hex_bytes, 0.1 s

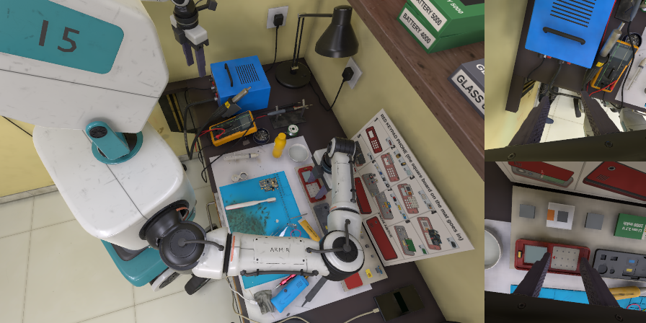R 282 865 328, -2 100 -6, 26 -6 -96, 56. L -151 648 694, 0 100 0, 66 0 -76, 60. Base. Camera 898, 1 89 45, 100 -2 0

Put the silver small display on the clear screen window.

8337F77978077EF8FEC9680080080080080080087B800800800
